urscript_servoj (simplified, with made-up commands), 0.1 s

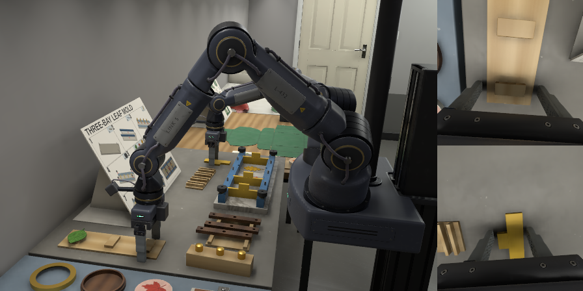R joints -117 -69 -112 97 -89 77 33, 467 -348 16, 0 0 -100, -2 -100 0, 57. L joints 0 50 -18 93 -10 34 -3, 501 285 13, 0 0 -100, 1 -100 0, 97. Torso joints 590. Base. Camera 187 1147 570, 16 -94 -31, -98 -18 3
right: servoj([-2.0475, -1.2032, -1.9481, 1.6876, -1.5450, 1.3449, 0.5761])
right: rq_move(123)
left: servoj([0.0042, 0.8784, -0.3139, 1.6171, -0.1784, 0.6004, -0.0447])
left: rq_move(31)
set_torso([0.590])
set_base([0.000, 0.000, 0.0000])

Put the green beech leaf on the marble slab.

right: servoj([-2.0452, -1.1598, -1.9073, 1.6992, -1.4999, 1.3795, 0.5721])
left: servoj([-0.0171, 0.8231, -0.3186, 1.6279, -0.1811, 0.6477, -0.0432])
set_base([0.000, 0.000, 0.0005])
